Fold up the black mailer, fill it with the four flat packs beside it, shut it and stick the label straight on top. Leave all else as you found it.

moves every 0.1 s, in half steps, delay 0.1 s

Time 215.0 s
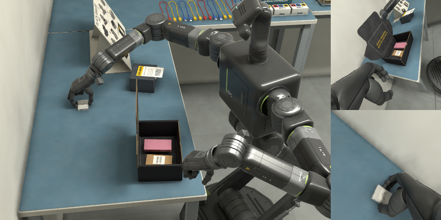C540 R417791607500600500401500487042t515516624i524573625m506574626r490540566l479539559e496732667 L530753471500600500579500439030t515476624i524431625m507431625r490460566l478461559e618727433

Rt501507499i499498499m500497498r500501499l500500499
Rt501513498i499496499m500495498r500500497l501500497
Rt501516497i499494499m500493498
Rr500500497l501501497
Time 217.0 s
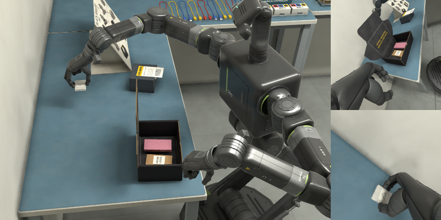C540 R417764607500600500401500487039t515518624i523572626m506572625r490542556l478542551e496724667 L530753471500600500579500439030t515476624i524431625m507431625r490460566l478461559e618727433

R502498499
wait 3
B498502498
B491508491
B481516481
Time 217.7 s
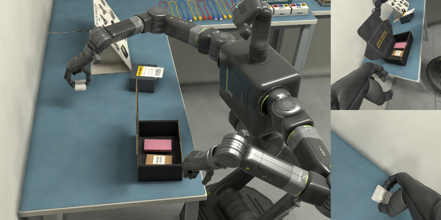C540 R418764608501600500401501487039t515518624i523572626m506572625r490542556l478542551e497723667 L530753471500600500579500438030t515476624i524431625m507431625r490460566l478461559e618727433

B472524471
B464531464
B458537458
B454540454
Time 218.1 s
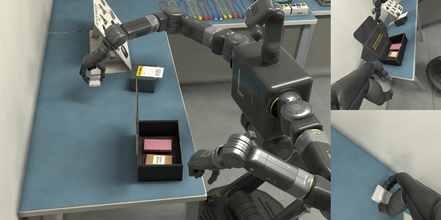C540 R435764617501600500400501495039t515518624i523572626m506572625r490542556l478542551e519723670 L536752471500600500574500432030t515476624i524431625m507431625r490460566l478461559e622727426

R499500498 B453542451
B454541452
B457539454
B460535459
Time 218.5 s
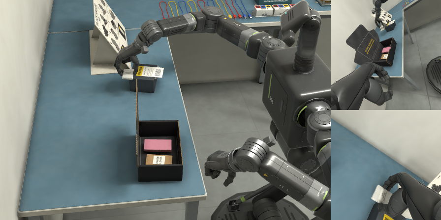C540 R465764627500600500400500508039t515518624i523572626m506572625r490542556l478542551e560723669 L547752470500600500564500423030t515476624i524431625m507431625r490460566l478461559e625727413

B466530465
B474523473
B483514482
R493504504499500498500 B493506493
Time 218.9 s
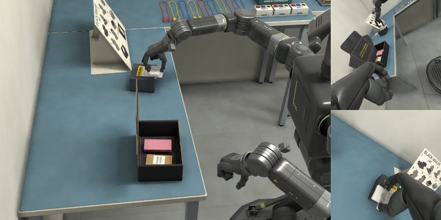C540 R496763634500600500402500520039t515518624i523572626m506572625r490542556l478542551e590723665 L557752467499600500554500416030t515476624i524431625m507431625r490460566l478461559e627727403

hold
hold
hold
hold
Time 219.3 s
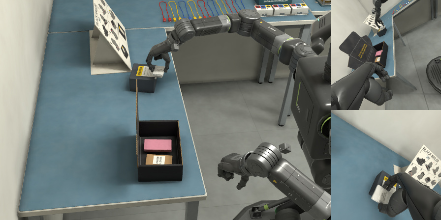C540 R498764635501600500402501521039t515518624i523572626m506572625r490542556l478542551e593723664 L557753468500600500553500415030t515476624i524431625m507431625r490460566l478461559e627727402

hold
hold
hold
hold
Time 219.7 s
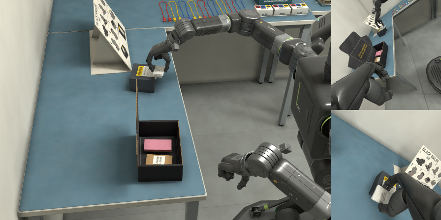C540 R499764634501600500402501521039t515518624i523572626m506572625r490542556l478542551e593723664 L558752468500600500553500415030t515476624i524431625m507431625r490460566l478461559e627727402

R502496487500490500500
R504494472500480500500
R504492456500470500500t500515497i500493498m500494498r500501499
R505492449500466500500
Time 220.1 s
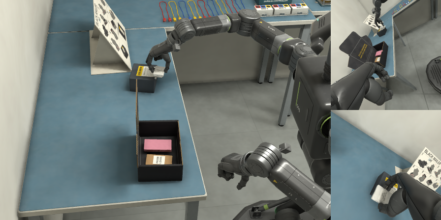C540 R499764633501600500402501517039t515518624i523572626m506572625r490542556l478542551e593723664 L557753468500600500553500415030t515476624i524431625m507431625r490460566l478461559e627727402

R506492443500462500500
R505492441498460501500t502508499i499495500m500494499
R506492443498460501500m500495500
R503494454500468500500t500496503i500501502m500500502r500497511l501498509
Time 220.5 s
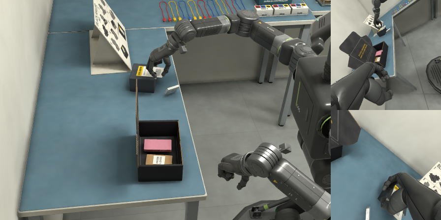C540 R499762621501600500400501490018t515532622i523565624m506566623r490543556l478542551e591724662 L557753468500600500553500415030t515476624i524431625m507431625r490460566l478461559e627727402

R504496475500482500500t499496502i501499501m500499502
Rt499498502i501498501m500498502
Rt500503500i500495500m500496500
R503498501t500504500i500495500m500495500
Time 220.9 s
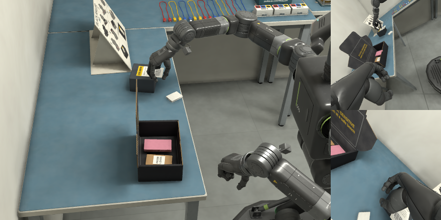C540 R500762615501600500403501475018t515530624i523564625m506564625r490540565l479539559e590724661 L557753468500600500553500415030t515476624i524431625m507431625r490460566l478461559e627727402

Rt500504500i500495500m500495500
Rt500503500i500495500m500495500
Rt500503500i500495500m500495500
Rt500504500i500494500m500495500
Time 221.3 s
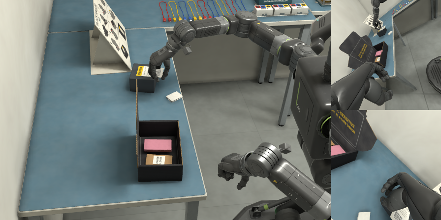C540 R500762615501600500403501475007t515535624i524557626m506557625r490540566l479539560e590724661 L557753468500600500553500415030t515476624i524431625m507431625r490460566l478461559e627727402

Ri500495500m500495500
R503498501500504500500t500495501i500508500m500508500
R506500503500512500500t500488501i500512500m500515500
R512500505500522500500t500483500i501519500m500518500
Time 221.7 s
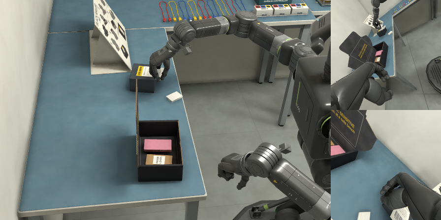C540 R500762615501600500403501476000t515537624i524552626m506553625r490540566l479539560e590724661 L557753468500600500553500415030t515476624i524431625m507431625r490460566l478461559e627727402

R516502504500532500500t500482500i500520500m500519500
R521502504500536500500t500483500i500520500m500518500
R521504504500538500500t500488500
R521504504500540500500
